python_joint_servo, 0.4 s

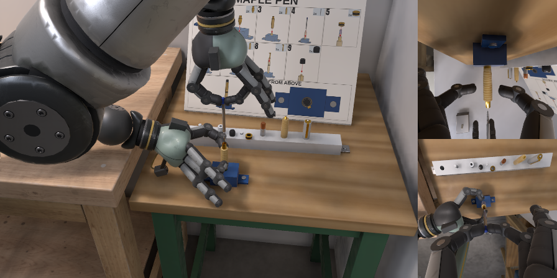R joints 4 131 -8 134 -61 24 -121, 340 -437 1007, 0 -8 -100, -22 -97 7, 1, tips 0 -13 129, 23 82 143, 0 6 131, -23 82 143. L joints 66 -13 -104 79 -8 -7 -26, 340 -440 884, -6 -93 -37, 99 -10 9, 36, tips 0 28 129, 23 -103 129, 0 -26 130, -23 -103 129. Torso joints 690. Base. Camera -276 -383 1405, 79 -3 -61, -6 -100 -4
right.servo_j([0.064, 2.291, -0.134, 2.342, -1.062, 0.410, -2.111])
right.gripper.move(0.001)
right.move_thumb(0.000, -0.013, 0.129)
right.move_index(0.023, 0.082, 0.143)
right.move_middle(0.000, 0.006, 0.131)
right.move_ring(-0.023, 0.082, 0.143)
left.servo_j([1.154, -0.233, -1.816, 1.373, -0.131, -0.116, -0.450])
left.gripper.move(0.036)
left.move_thumb(0.000, 0.028, 0.129)
left.move_index(0.023, -0.103, 0.129)
left.move_middle(0.000, -0.026, 0.130)
left.move_ring(-0.023, -0.103, 0.129)
torso.move(0.690)
base.move(0.000, 0.000, 0.000)

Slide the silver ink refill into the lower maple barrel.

right.servo_j([0.063, 2.272, -0.153, 2.359, -1.052, 0.363, -2.104])
right.gripper.move(0.000)
right.move_thumb(0.000, -0.010, 0.127)
right.move_middle(0.000, 0.002, 0.128)
left.servo_j([1.155, -0.237, -1.819, 1.367, -0.138, -0.117, -0.449])
left.gripper.move(0.024)
left.move_thumb(0.000, 0.023, 0.129)
left.move_middle(0.000, -0.019, 0.130)
